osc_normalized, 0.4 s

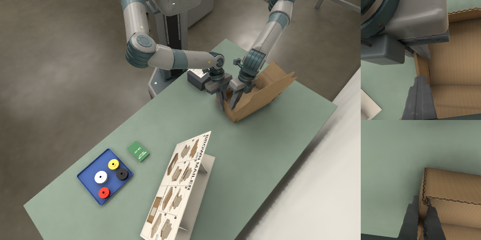R 668 -73 26, 47 2 -88, -5 100 0, 9. L 710 -64 90, 10 -28 -96, -5 96 -28, 0. Base. Camera 1101 -507 1000, -43 18 -88, 47 88 -5

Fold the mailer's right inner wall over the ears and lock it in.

[0.001, -0.002, 0.002, -0.004, -0.003, -0.003, 0.80, 0.000, 0.000, 0.000, 0.000, 0.000, 0.000, 1.00, 0.000, 0.000, 0.000]
